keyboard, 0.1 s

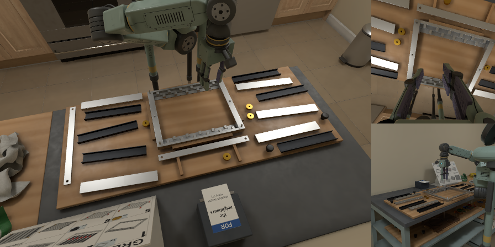R 82 500 501, 0 100 0, -90 0 -44, 44. Base. Camera 1556, -1 84 55, 100 1 0

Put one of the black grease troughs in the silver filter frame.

> d19 f4 w13 q6 x32
